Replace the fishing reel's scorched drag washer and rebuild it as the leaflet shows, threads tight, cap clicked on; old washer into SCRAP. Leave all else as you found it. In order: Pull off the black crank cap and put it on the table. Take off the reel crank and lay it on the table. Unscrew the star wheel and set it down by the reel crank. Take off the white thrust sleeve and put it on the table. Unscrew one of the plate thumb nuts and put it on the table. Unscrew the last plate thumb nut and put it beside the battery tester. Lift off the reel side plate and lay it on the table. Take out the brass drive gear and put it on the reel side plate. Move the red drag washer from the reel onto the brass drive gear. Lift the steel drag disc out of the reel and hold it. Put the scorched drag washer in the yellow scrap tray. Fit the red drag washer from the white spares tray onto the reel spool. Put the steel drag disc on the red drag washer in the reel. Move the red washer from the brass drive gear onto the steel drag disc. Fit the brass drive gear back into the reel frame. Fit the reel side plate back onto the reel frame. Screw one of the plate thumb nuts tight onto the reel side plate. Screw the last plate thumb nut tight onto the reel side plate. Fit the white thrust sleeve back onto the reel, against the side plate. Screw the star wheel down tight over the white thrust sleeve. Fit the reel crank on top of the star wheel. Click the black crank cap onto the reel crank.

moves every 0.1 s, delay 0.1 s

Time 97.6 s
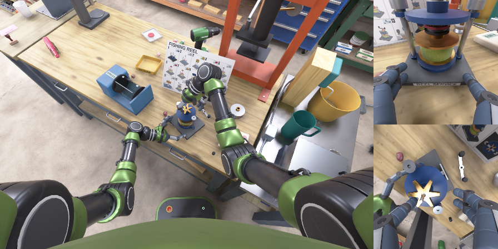C563 R508688369500600500595500532069t500456645i512542646m488542647e547646293 L489718361567545560564508423109t500563646i512437647m488437647e446655263

R536500517
R526500534500502500500
R505499543500502500500t500503500
R484499541t500503500
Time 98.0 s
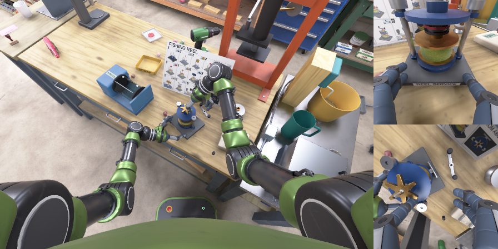C562 R519688374500600500595500530069t500456646i512542646m488542647e550644297 L489718361567545559563508423109t500563646i512437647m488437647e446655264

R466499526500502500500
R456499507
R459500483500502500500t500500499
R470500466501502500500t500499499
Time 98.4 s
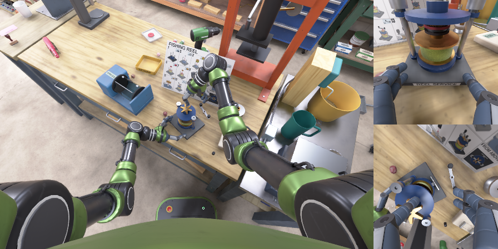C563 R509688381500600500596500529065t500460646i512542646m488542647e545640302 L489718361567545560564508423109t500563646i512437647m488437647e446655263

R492500456501502500500t500497499
R513500456500502500500t500496500
R532500469t500496500
R543500487499502500500
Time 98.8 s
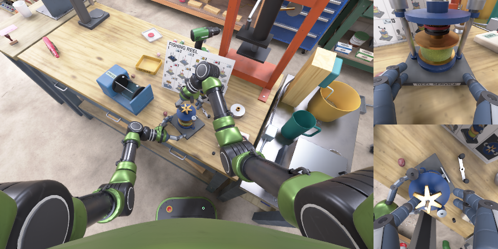C562 R507687369500600501596500526068t500457645i512542646m488542647e547647291 L489718361567545560564508423109t500563646i512437647m488437647e447655264

R542500511
R533500530500502500500t500501501
R512500542500502500500t500502501
R491499543t500503501
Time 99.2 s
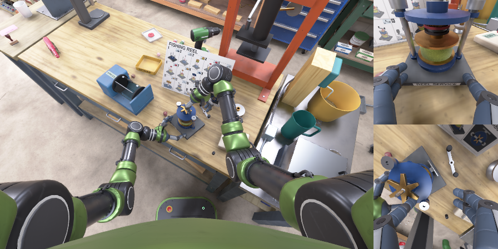C562 R518688372500600500597500525071t500454645i512542646m488542647e550645295 L489718361567545559563508423109t500563646i512437647m488437647e446655264

R471499531500502499500t500503500
R458499514t500502500
R457499490501502500500
R465500471501502500500t500499500
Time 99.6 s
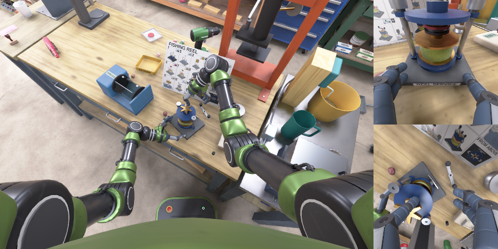C563 R511687381500600500597500523066t500459646i512542646m488542647e546641301 L488718361567545559564508423109t500563646i512437647m488437647e446655263

R485500457t500498500
R506500454500502500500t500497500
R528500465
R541500481499502500500t500498500
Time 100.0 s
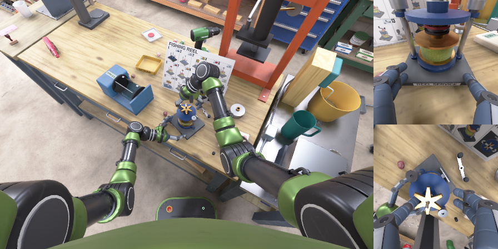C562 R506687369500600501598500521068t500457646i512542646m488542647e547647290 L489718361567545560564508423109t500563646i512437647m488437647e447655264

R544500505499502500500
R537500525500502500500
R518500539500502500500
R497499544500502500500t500503499
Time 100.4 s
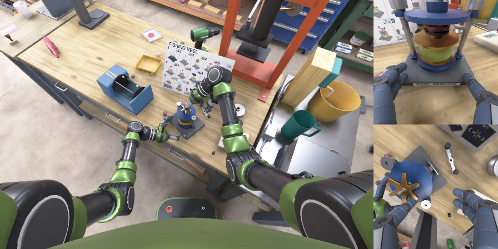C562 R518687371500600500598500519071t500454646i512542646m488542647e551647292 L489718361567545559563508423109t500563646i512437647m488437647e446655264

R475499535500502500500
R460499520500502500500
R456499497
R461500476501502500500
